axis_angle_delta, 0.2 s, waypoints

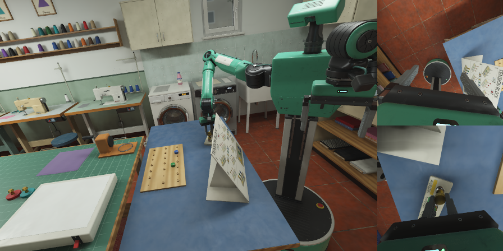R 163 -526 905, 0 0 -100, 66 -75 0, 26. L 609 50 1253, 0 0 -100, 0 -100 0, 110. Base. Camera 1142 -34 1511, -75 -50 -44, -50 86 -12

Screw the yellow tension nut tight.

right position: 0.0 0.1 0.0; rotation: 0.06 0.06 -1.00 1.0; gripper: 0.0
left position: 0.0 0.0 0.0
base: 0.0 0.0 0.0
